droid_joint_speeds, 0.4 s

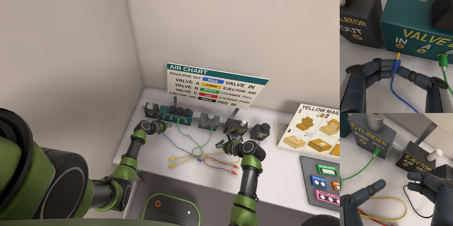R joints 10 -8 98 36 -79 30, 536 -218 114, 71 0 -71, 40 -83 40, 40, tips 0 -29 129, 12 28 130, -12 28 131. L joints 4 -1 75 57 -51 50, 581 185 40, 62 4 -78, 11 -99 4, 5, tips 0 9 126, 12 -13 132, -12 -13 130. Torso joints 822. Base. Camera 100 16 964, 52 13 -84, 24 -97 0

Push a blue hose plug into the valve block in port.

[0.00, 0.00, 0.00, 0.00, 0.00, 0.00, 0.68, 0.000, 0.000, 0.000, 0.000, 0.000, 0.000, 0.000, 0.000, 0.000, -0.03, 0.33, -0.15, -0.44, -0.50, 0.77, 1.00, 0.000, -0.005, -0.003, 0.000, 0.003, -0.002, 0.000, 0.005, -0.002, 0.000, 0.000, 0.000, 0.000]
